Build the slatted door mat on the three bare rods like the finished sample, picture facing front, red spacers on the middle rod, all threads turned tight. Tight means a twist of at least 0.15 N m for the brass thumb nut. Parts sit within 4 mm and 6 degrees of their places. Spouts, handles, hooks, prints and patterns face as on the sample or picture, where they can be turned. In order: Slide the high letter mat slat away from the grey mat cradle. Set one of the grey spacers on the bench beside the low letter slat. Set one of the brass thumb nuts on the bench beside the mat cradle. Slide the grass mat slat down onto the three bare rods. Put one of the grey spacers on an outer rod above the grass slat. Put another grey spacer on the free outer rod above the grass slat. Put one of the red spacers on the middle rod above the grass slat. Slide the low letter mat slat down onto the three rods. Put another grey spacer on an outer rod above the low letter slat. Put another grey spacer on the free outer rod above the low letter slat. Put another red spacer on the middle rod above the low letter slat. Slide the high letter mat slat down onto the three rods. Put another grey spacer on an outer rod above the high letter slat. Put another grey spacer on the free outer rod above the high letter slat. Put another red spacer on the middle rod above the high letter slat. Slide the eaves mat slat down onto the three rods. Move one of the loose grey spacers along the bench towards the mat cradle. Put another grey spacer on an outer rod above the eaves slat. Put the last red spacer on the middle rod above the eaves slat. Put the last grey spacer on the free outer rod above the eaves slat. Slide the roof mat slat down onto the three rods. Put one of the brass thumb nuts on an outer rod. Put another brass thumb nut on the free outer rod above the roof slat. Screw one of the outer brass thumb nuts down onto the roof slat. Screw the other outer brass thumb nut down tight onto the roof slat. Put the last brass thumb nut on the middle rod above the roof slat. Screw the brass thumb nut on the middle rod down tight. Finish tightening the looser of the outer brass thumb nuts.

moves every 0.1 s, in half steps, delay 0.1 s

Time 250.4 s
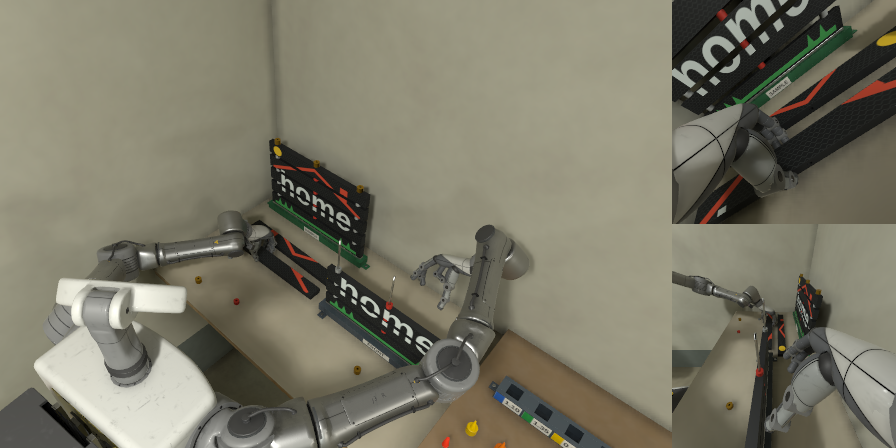C543 R570745454455586477454500589096t509494634i523610635m506602636r489543571e559706371 L449813548500600500433500426040t514479634i525423636m507422635r490422631e354760486

Rt499496499m501511499 Lt500463488
Ri501501500m500507500 Lt500463488r500505499
Lt500463488
R497492497500504500500t500503501i500496501m500494501 L500492498t500463488
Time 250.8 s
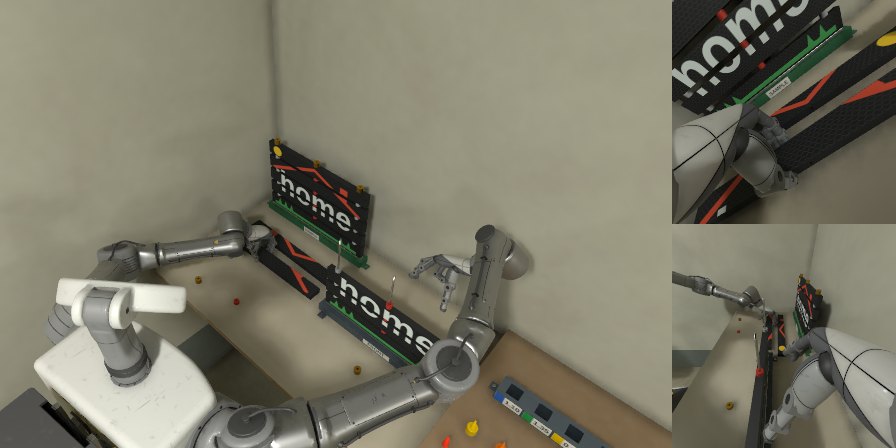C543 R570745454455586477455500589104t509490633i526612635m507612635r489543571e559706371 L449813548500600500433500426040t514479634i525423636m507422635r490422631e354760486

R491482498500512500500t501506501i500493501m500489501 L500486498t500463488
R485470497502522498500t501509501i500491500m500488500 L500476498t500463488
R479456497502532498500t502510500i500490500m500489500 L499462496t500463488
R474446496500538498500t502509500i500490500m500490500e513468431 L502448489502502500500t500463488
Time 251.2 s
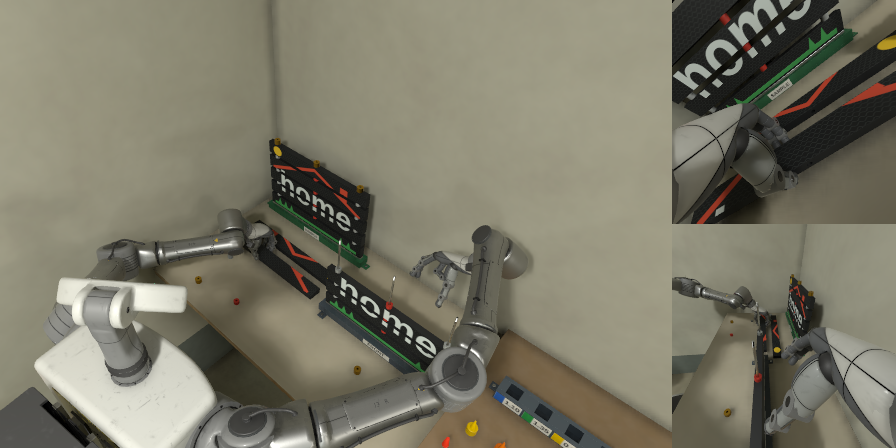C543 R568739455453587484468500595085t510499634i526602636m507599636r489543571e562704362 L449809548500600500433500426040t514479634i525423636m507422635r490422631e354758486

R473442498500542498500t501509500i500490500m500490500 L507440476506504501500t500463488
R471442498502544500500t502509500i500490500m500489500 L514438456509506502500t500463488
R469442499502546500500t502510500i500490500m500489500 L525438431513510503500t500463488
R470442497500546498500t502509500i500490500m500489500 L531440413517514504500t500463488
